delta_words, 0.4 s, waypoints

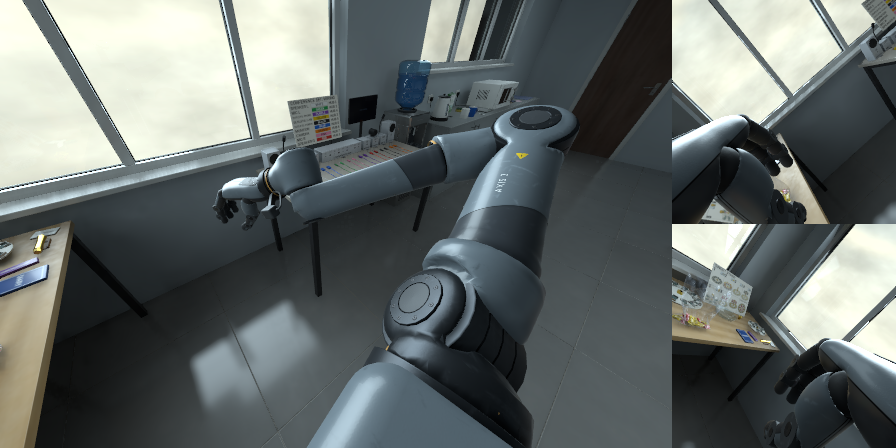R -234 317 419, -36 93 12, -89 -38 25, 30, tips 17 24 123, 26 70 125, 6 70 124, -15 70 121. L -547 322 27, -19 93 32, 46 37 -80, 40, tips 17 -19 124, 26 -75 125, 6 -76 125, -15 -75 121. Base. Head -52 38. Camera 1457, 0 62 79, 100 0 0

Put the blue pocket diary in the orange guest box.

R left 1 near 1 tipaway 0t500499500i500500501m500500500r500500500 L near 1 open 1t500500499i500500500m500500500r500500500 B500500425
